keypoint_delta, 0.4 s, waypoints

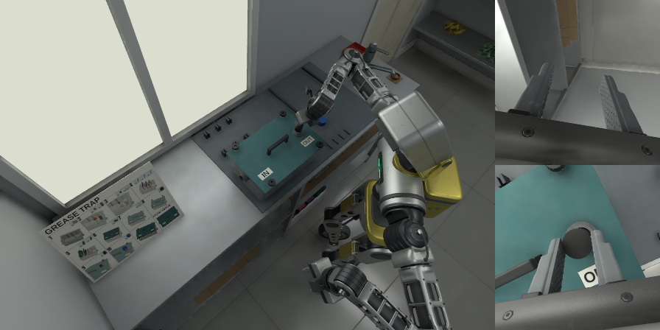R 236 973 791, -18 91 36, 90 0 44, 29. L 204 958 162, -26 95 16, 38 26 -89, 50. Base. Camera 1219, 1 86 51, 100 -1 0

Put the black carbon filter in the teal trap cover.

R500524501505500502494500496 L500500500 B500500500
